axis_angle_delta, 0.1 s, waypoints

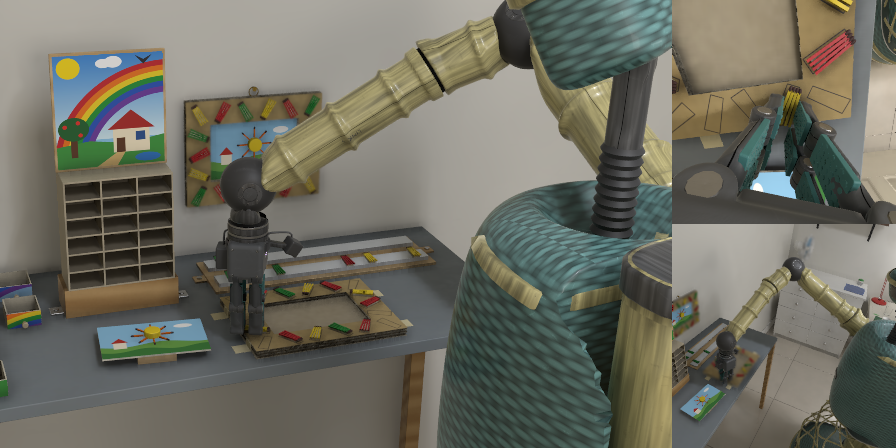R 712 106 814, -1 0 -100, -85 53 1, 14. Base. Camera -744 789 1641, 80 -46 -38, -49 -87 4

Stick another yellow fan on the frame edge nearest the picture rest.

position: 0.0 -0.1 -0.2; rotation: -0.23 0.22 0.95 0.4; gripper: 2.4
base: 0.0 0.0 0.0
